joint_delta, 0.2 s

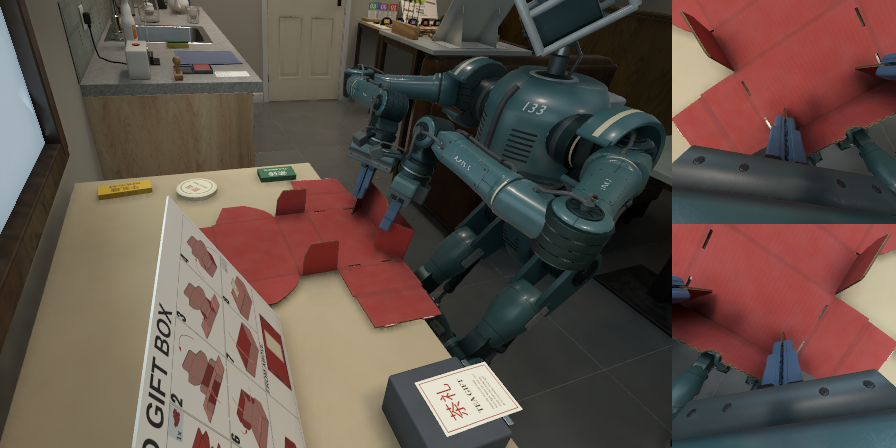R joints 86 33 -83 117 74 -90 39, 429 -75 871, 28 7 -96, 67 -73 14, 2. L joints 85 32 -82 117 73 -91 40, 429 67 873, 28 -7 -96, -67 -72 -15, 2. Torso joints 281. Base. Camera 819 694 1334, -34 -77 -54, -93 35 8

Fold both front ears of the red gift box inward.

R503487491514511514352498 L502487492511516514349499
